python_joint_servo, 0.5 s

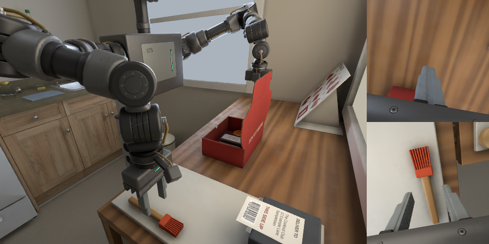R joints 112 57 -127 105 -70 7 -47, 476 -447 77, 0 0 -100, 3 -100 0, 48. L joints 118 29 -121 108 -73 16 74, 510 263 162, 0 11 -99, 100 0 0, 0. Torso joints 748. Base. Camera 733 -659 431, -54 73 -42, 81 58 -5
right.servo_j([1.949, 1.001, -2.209, 1.825, -1.216, 0.119, -0.820])
right.gripper.move(0.048)
left.servo_j([2.058, 0.510, -2.110, 1.889, -1.274, 0.283, 1.292])
left.gripper.move(0.000)
torso.move(0.748)
base.move(0.000, 0.000, 0.000)

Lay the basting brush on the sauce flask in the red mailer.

right.servo_j([1.796, 0.998, -2.167, 1.778, -1.149, 0.040, -0.849])
left.servo_j([2.057, 0.510, -2.111, 1.891, -1.274, 0.281, 1.294])
base.move(0.000, 0.000, -0.001)
